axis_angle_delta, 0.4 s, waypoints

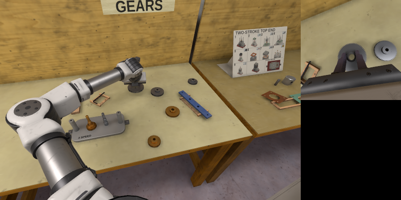R 874 -204 75, 56 -17 -81, -29 -96 0, 28. Base. Camera 247 -32 555, 67 -28 -68, -39 -92 0

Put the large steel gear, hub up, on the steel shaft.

position: -8.7 10.6 5.2; rotation: -0.02 -0.03 1.00 8.9; gripper: 0.0
base: 0.0 0.0 0.0
